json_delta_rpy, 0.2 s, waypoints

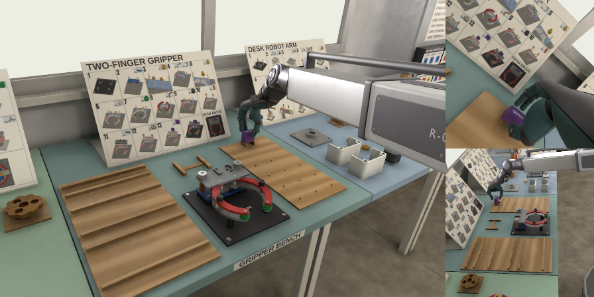R 875 -169 52, 0 0 -100, 100 7 0, 34, tips 15 23 122, 24 72 123, 6 72 123, -9 31 78, -18 32 71. Base. Camera 83 401 510, 75 -45 -48, -49 -87 5

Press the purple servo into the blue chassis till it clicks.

{"arm": {"position": {"x": -0.2, "y": 0.3, "z": -4.3}, "thumb": {"thumb_x": -0.2, "thumb_y": -0.3, "thumb_z": 0.4}, "index": {"index_x": 0.5, "index_y": 0.0, "index_z": 0.1}, "middle": {"middle_x": -0.1, "middle_y": 0.4, "middle_z": 0.0}, "ring": {"ring_x": 0.2, "ring_y": 0.0, "ring_z": -0.1}, "little": {"little_x": 0.3, "little_y": 0.2, "little_z": 0.5}}}
